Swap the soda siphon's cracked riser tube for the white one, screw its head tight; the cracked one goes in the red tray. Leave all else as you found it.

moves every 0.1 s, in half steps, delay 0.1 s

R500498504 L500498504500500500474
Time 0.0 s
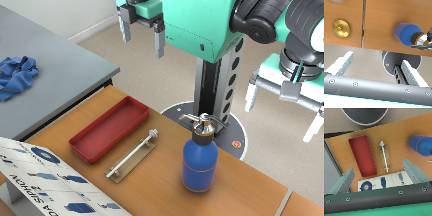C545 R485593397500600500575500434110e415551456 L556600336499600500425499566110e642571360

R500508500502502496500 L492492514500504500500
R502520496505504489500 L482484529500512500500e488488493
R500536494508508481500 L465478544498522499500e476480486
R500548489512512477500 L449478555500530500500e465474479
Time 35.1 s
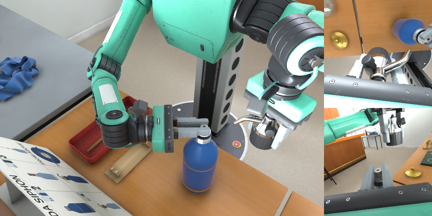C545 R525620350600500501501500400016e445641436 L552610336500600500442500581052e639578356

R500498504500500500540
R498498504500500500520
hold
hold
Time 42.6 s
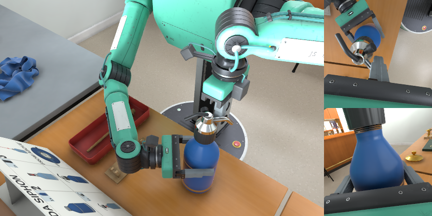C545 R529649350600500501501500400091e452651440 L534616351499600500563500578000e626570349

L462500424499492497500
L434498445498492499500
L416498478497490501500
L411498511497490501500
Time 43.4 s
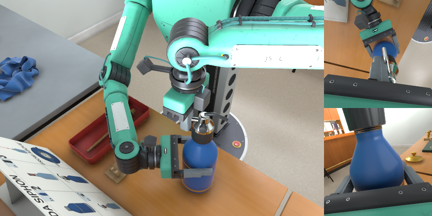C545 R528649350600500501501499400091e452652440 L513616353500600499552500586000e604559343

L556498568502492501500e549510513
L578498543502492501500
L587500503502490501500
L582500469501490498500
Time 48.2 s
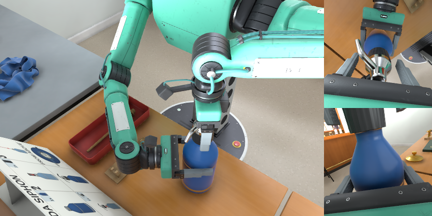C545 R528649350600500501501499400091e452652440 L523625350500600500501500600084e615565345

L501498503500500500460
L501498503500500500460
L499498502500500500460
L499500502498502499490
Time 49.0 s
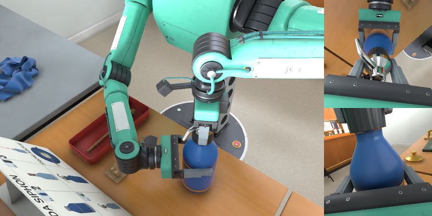C545 R528649350600500501501499400091e453651440 L523625351500600500525500597051e615565345

L500512500500606500500e502512496
L500512500500608500500e500514496
L500512500500604500500e500514496
L499512502500596500500e497510497
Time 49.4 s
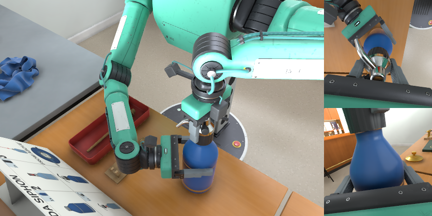C545 R528649350600500500500500400091e453652440 L524625351500600500584500554051e615567344

L499512502500584500500
L499512502500568500500
L499512502500544500500
hold
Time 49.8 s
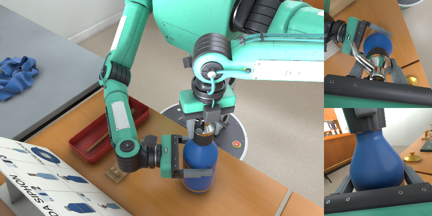C545 R528649350600500498498500400091e452652441 L524625350500600500599500514051e615568344

hold
hold
R500504506502492501519 L499510502498510499533
hold
hold
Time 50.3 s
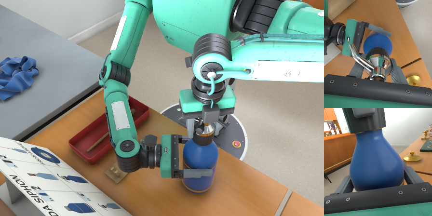C545 R528650350600500499499500400105e452652441 L524626350500600500599500512063e615569344

R500494504500496500500
hold
hold
R484498502 L499484502500500500500
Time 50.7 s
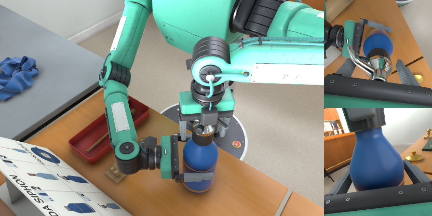C545 R528650350600500501501500400110e452652440 L523627351500600500600500509084e615569344

R457496500 L499460502
R426494500 L498434504
R407492501 L498416504e497470507
R402492501 L498406504e496466509
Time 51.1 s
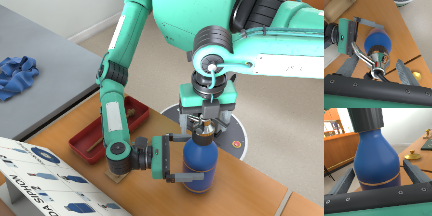C545 R517649350600500501501500400110e447650441 L523617350500600500600500509084e615565345

R411492500 L500404504e492466510
R439494501 L501410503e493470508
R471496501 L501420503e491472507
L500444504e491478505
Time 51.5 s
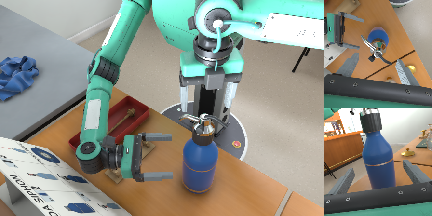C545 R501648350600500501501500400110e441647442 L523598350500600500600500509084e614558347

L500474504e493490501
hold
hold
hold
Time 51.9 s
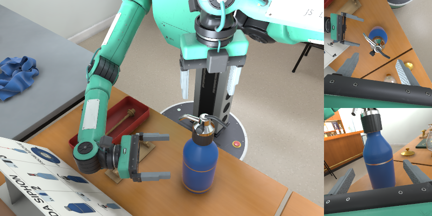C545 R501648350600500501501500400110e441647442 L524593350500600500600500509084e613557347

hold
hold
hold
hold
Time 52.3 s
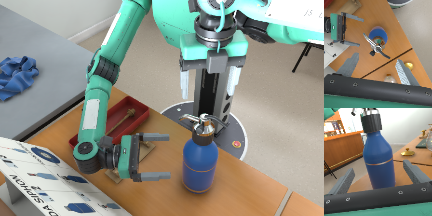C545 R501648350600500501501500400110e441647442 L523593350500600500600500509084e613557347

hold
hold
hold
hold
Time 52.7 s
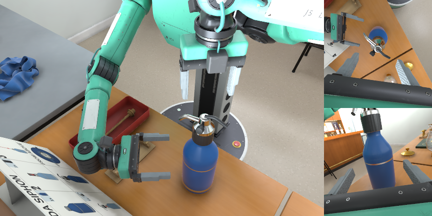C545 R501648350600500501501500400110e441647442 L523593350500600500600500509084e613557347

done
